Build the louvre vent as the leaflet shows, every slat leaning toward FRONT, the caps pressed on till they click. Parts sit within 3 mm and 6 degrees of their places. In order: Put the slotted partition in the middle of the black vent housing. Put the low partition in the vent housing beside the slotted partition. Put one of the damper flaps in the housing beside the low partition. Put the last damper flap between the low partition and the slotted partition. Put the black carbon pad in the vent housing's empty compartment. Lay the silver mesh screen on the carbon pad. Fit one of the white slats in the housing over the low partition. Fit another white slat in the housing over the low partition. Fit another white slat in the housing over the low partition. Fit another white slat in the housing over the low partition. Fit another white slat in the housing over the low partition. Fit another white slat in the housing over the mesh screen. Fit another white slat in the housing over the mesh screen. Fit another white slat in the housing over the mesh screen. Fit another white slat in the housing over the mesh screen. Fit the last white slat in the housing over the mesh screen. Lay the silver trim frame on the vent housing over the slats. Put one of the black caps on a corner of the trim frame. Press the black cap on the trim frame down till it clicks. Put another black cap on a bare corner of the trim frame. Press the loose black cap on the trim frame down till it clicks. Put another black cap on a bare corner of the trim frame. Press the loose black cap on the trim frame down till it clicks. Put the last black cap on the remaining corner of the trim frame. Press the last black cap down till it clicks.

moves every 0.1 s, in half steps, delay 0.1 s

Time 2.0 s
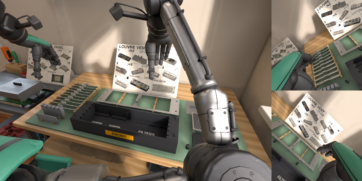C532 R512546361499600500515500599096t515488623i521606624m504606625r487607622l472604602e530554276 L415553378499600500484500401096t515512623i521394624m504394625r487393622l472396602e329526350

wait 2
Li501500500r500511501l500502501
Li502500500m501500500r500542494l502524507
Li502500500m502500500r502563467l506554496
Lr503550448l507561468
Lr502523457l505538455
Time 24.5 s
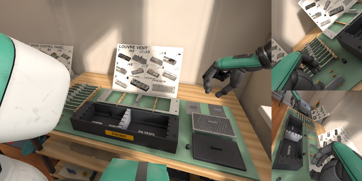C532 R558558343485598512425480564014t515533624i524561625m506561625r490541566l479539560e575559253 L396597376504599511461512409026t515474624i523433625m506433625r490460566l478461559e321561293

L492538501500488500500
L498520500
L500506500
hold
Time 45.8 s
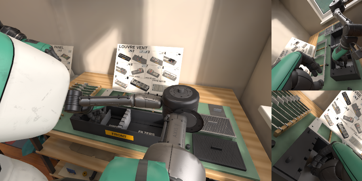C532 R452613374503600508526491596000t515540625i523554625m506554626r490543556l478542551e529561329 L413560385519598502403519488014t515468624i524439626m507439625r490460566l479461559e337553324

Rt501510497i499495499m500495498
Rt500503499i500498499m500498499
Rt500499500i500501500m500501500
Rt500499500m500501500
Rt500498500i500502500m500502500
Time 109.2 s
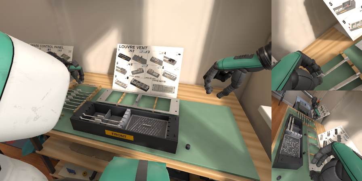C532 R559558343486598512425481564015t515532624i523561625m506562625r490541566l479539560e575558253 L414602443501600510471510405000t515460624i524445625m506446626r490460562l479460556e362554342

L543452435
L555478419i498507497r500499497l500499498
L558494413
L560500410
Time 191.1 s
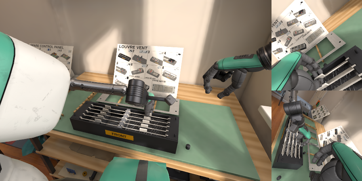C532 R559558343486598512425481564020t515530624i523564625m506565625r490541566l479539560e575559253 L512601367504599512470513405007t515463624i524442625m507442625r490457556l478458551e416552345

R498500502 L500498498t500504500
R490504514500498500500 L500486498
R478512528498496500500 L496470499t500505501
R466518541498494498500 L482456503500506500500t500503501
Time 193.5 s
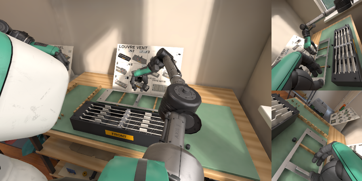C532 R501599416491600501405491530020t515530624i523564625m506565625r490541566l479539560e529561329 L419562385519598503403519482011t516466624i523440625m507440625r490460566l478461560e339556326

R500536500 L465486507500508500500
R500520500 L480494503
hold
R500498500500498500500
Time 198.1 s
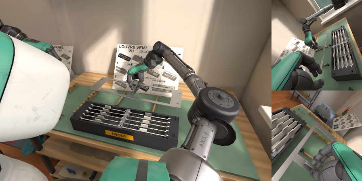C532 R496588400494600502404494528006t516536624i523556625m507556625r490542556l478541551e546558319 L413559386519598502403519488011t516466624i523440625m507440625r490460566l478461560e339556326

R470496393e563504436
R471498397e552504440
R474498407e541502447
R478500418e532502455
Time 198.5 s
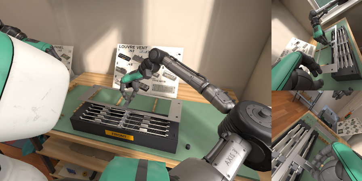C532 R489588378494600503404493528006t516536624i523556625m507556625r489543556l478542551e560559305 L413559386519598502403519488011t516466624i523440625m507440625r490460566l478461560e339556326

R480502432e525500462
R484508450
R492516473
R497516490
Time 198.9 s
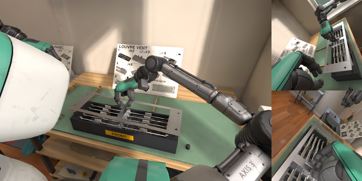C532 R486589365494600502404493528006t516536624i523556625m507556625r489543556l478542551e566559297 L413559386519598502403519488011t516466624i523440625m507440625r490460566l478461560e339556326

R500510498
hold
hold
hold
R500500498
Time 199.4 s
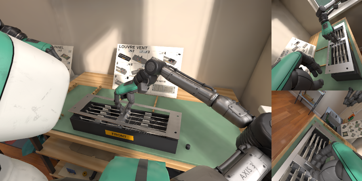C532 R486591365493600502404493528006t516536624i523556625m507556625r489543556l478542551e566560296 L413559386519598502403519488011t516466624i523440625m507440625r490460566l478461560e339556326

R500504498500498500500
R498508498502496498500
R498510498502494498500
R498510498500494498500
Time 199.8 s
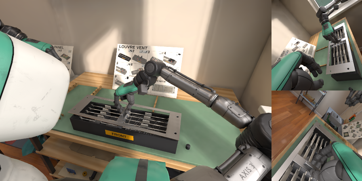C532 R485593365494600502404494526006t516536624i523556625m507556625r489543556l478542551e566561296 L413559386519598502403519488011t516466624i523440625m507440625r490460566l478461560e339556326

R498506498500496498500
hold
hold
hold
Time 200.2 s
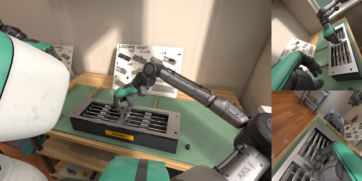C532 R485594364495600502403495524006t516536624i523556625m507556625r489543556l478542551e566561297 L413559386519598502403519488011t516466624i523440625m507440625r490460566l478461560e339556326

R500500498t500513496m499492496
R500502498
R500504500
R500504500
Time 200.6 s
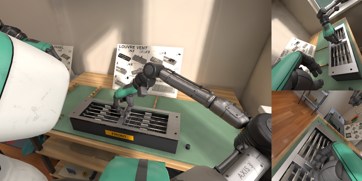C532 R485595364495600502403495524006t516535624i523556625m507555625r489543556l478542551e566561297 L413559386519598502403519488011t516466624i523440625m507440625r490460566l478461560e339556326

R500504500
R500506498
hold
Rt500514495i500495498
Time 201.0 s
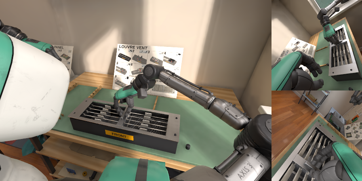C532 R485597364495600502403495524006t516535624i523556625m507555625r489543556l478542551e566562296 L413559386519598502403519488011t516466624i523440625m507440625r490460566l478461560e339556326

hold
hold
R500502500
R500506500
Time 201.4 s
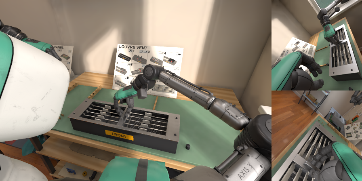C532 R485597364495600502403495524005t516536624i524556625m507555625r489543556l478542551e566562296 L413559386519598502403519488011t516466624i523440625m507440625r490460566l478461560e339556326

R500508500
R500506498
hold
hold
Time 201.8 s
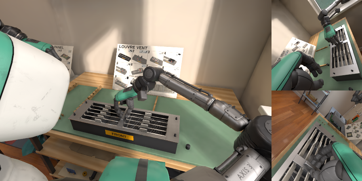C532 R485598364495600502403495524005t516536624i524556625m507555625r489543556l478542551e566562296 L413559386519598502403519488011t516466624i523440625m507440625r490460566l478461560e339556326

R500498500
hold
R500500500t500510497i499496499m499494497 Lt499503500i500497500m500497500
Rt500504499i500499500m500498499 Lt499505500i500495500m500495500
Rt500499500i500501500m500501500
Rt500499500i500501500m500501500 Lt500502500
Rt500498500i500502500m500502500
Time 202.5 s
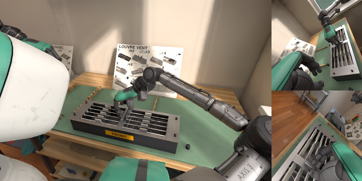C532 R485598364495600502403495524007t516535625i524557625m507556626r489543556l478542551e566563296 L413559386519598502403519488019t515470625i523436625m507436625r490460566l478461560e339556326

Rt500498500i500503500m500502500
Rt500495500i500506500m500507500r500499501l500499501
Rr501497503l500500503
Rt499498500r500498506l500499503
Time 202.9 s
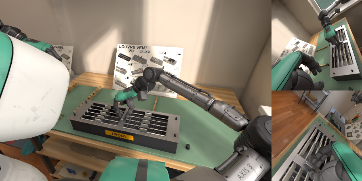C532 R485599364495600502403495524016t516530625i524562625m507561626r490542557l478541552e566563296 L413559386519598502403519488020t515470624i523435625m507436625r490460566l478461560e339556326

Rl501498506
R500496500r500500503l501499503 L502502500
R500484500r500500502l500500503 L517510504498496500500
R504470497i499500500r500500502l500500502 L533520507498492502500
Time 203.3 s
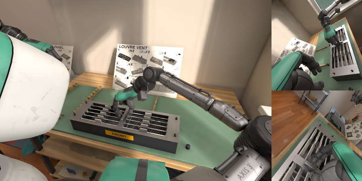C532 R485598364495600502403495524020t515529625i524564625m507564626r490540562l478540557e566563296 L414560386519598502403519487020t515470624i523435625m507436625r490460566l478461560e339556326

R517460493500504500500r500500502 L550530513499486504500
R537454489500508502500r500500502 L565538517499482504500
R562452483503512504500r500500502l501500501 L580546519499478504500e524500523
R583456476503516504500 L588552521499476504500e530498528
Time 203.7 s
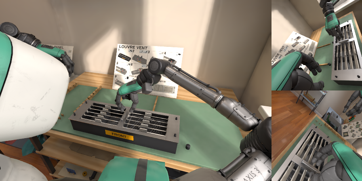C532 R490589363494600503404494528020t515529625i523564625m507564626r490540565l478540559e567561293 L425567389516599503404516476020t515470624i523435625m507436625r490460566l478461560e342557329

R593456472503516504500 L592554521499476504500
R595458472501516504500 L592556523499474506500
R595456472501518504500 L590556523499474506500
R595458472501518504500 L590556523499474504500
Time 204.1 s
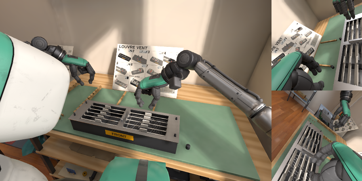C532 R510580357491599506409490539020t515529625i523564625m507564626r490540566l479540559e573559277 L444579394511599503409511459020t515470624i523435625m507436625r490460566l478461560e350557336

R595458472501516504500 L590556523499474504500e566496537
R597456472501516504500 L588558523499474504500e570496534
R597456472501518504500 L576564521499476504500e565502527
R593458472501518504500 L559570516499478504500
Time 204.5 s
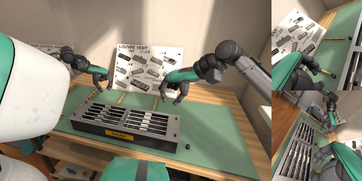C532 R531571351488599509415485551020t515529625i523564625m507564626r490540566l479540559e575559263 L463592399507600503418507443020t515470624i523435625m507436625r490460566l478461560e364557344

R587458473501516504500 L538568509501480504500
R581462476501514504500 L519566505501484504500
R572466479503512504500 L507552503500488502500
R560472481500510502500 L500538502
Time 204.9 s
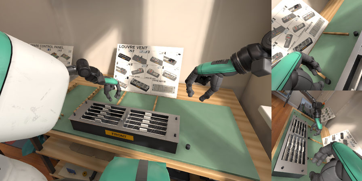C532 R549562346486598511422482560020t515529625i523564625m507564626r490540566l479540559e575558255 L470606400503600503426504433020t515470624i523435625m507436625r490460566l478461560e373560347

R546478485500508500500 L500520500
R533484491
R518492495500502500500 L500500500
hold
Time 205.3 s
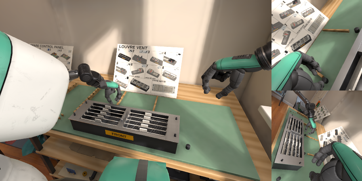C532 R558558343485598513425481563020t515529625i523564625m507564626r490540566l479540559e575558253 L470609400503600503427504432020t515470624i523435625m507436625r490460566l478461560e374562347

hold
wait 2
L498510502
L499522504502498502500
L499530504
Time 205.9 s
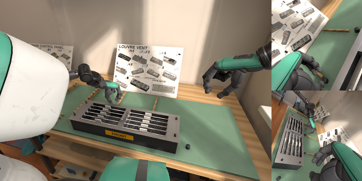C532 R559558343485598513425481564020t515529625i523564625m507564626r490540566l479540559e575558253 L470610401503600503427504432020t515470624i523435625m507436625r490460566l478461560e374562347

L500530502
R500498498 L498526500
L500520498
L500512500
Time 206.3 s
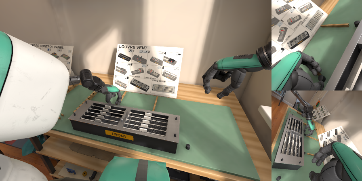C532 R559558343485598513425481564020t515529625i523564625m507564626r490540566l479540559e575558253 L470617401503600504427504432020t515470624i523435625m507436625r490460566l478461560e374565347

L498512500
Lm500499501
hold
Lm499498502
hold
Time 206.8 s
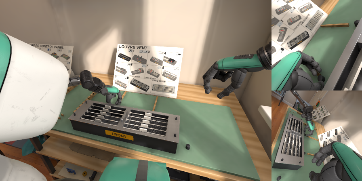C532 R559558343485598513425481564020t515529625i523564625m507564626r490540566l479540559e575558253 L470617401504600505427506432019t515470625i523435625m506437624r490460566l478461560e374566347

L496508499m500498503
L496496499e498490500
L496484499498498500500m500498503e500484502
L500482500498486500500
L502486500500470500500m500500499
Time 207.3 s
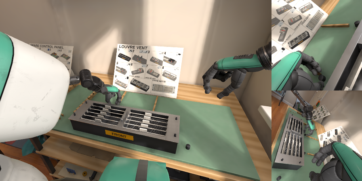C532 R559558343485598513425481564020t515529625i523564625m507564626r490540566l479540559e575558253 L470615401503600504428505430021t515470625i523435625m506434627r490460566l478461560e374564347

L502492498500464500500m500501498
L500496500500464500500
L500496500500464500500
L500496500500462502500
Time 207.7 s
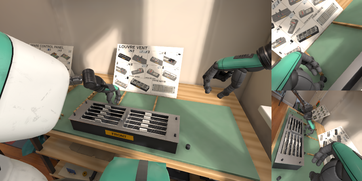C532 R559558343485598513425481564020t515529625i523564625m507564626r490540566l479540559e575558253 L470614401502600504449505414020t515470625i523435625m506435625r490460566l478461560e376562348

R500500500 L500496500500462502500
L502498498500464500500
L500498498500464500500e527490504
L500496498500464502500
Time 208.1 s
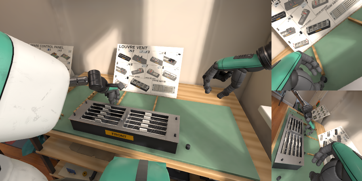C532 R559558343485598513425481564020t515529625i523564625m507564626r490540566l479540559e575558253 L470613401501600505474505404020t515470625i523435625m506435625r490460566l478461560e381562349

L500494500500464502500
L502498500500464500500
L502498500500464500500
L502496498500464502500
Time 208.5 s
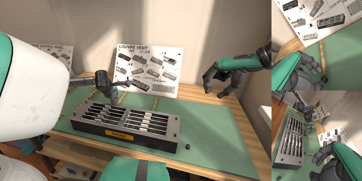C532 R559558343485598513425481564020t515529625i523564625m507564626r490540566l479540559e575558253 L470612401500600505501505400020t515470625i523435625m506435625r490460566l478461560e387560349

L500496498500464502500
L500496500500464500500
L502496500500464500500e538494498
L502496498500464500500
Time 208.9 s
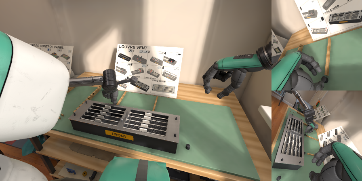C532 R559558343485598513425481564020t515529625i523564625m507564626r490540566l479540559e575558253 L470612401498600505528505404020t515470625i523435625m506435625r490460566l478461560e395561349

L500496498500464502500
L500496500500464502500
L502496500500464500500
L502496500500464500500
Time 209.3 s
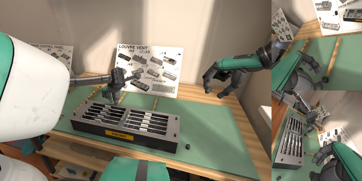C532 R559558343485598513425481564020t515529625i523564625m507564626r490540566l479540559e575558253 L470611401497600504553506415020t515470625i523435625m506435625r490460566l478461560e404560349

L500498498500464500500
L500498498500464500500
L500496500500462500500
L502496500500466502500
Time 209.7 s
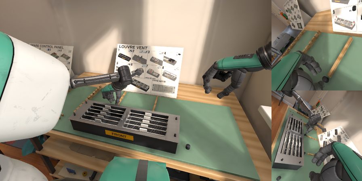C532 R559558343485598513425481564020t515529625i523564625m507564626r490540566l479540559e575558253 L470610401496600503574505433020t515470625i523435625m506435625r490460566l478461560e413562347

L502498500500480502500
L500498500500492500500
hold
hold
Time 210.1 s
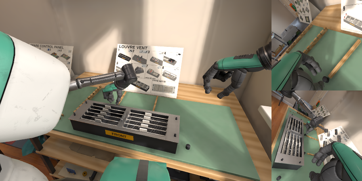C532 R559558343485598513425481564020t515529625i523564625m507564626r490540566l479540559e575558253 L471610401495600503582506443020t515470625i523435625m506435625r490460566l478461560e419562345

L498512500
L498526502
L498534502
L500532500e500508500
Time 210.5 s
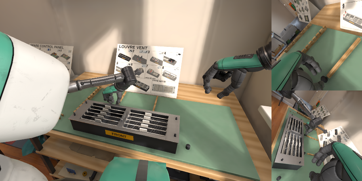C532 R559558343485598513425481564020t515529625i523564625m507564626r490540566l479540559e575558253 L470614401495600503582506443020t515470625i523435625m506435625r490460566l478461560e419563345

L500524500
L500514500
hold
hold
